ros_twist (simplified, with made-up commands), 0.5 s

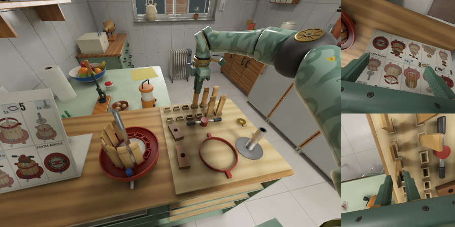R 641 -287 986, 0 1 -100, -100 9 0, 23. L 382 356 1142, 17 0 -99, 0 100 0, 110. Base. Head -16 43. Camera 171 -22 1317, 70 -20 -69, -27 -96 0

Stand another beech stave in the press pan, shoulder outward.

right_twist: {linear: {x: -0.001, y: 0.000, z: 0.011}, angular: {x: 0.00, y: 0.00, z: 0.00}}
right_gripper: {position: 0.000}
left_twist: {linear: {x: 0.000, y: 0.000, z: 0.000}, angular: {x: 0.00, y: 0.00, z: 0.00}}
left_gripper: {position: 0.110}
cmd_vel: {linear: {x: 0.000, y: 0.000}, angular: {z: 0.000}}
head: {pan: 0.00, tilt: 0.00}
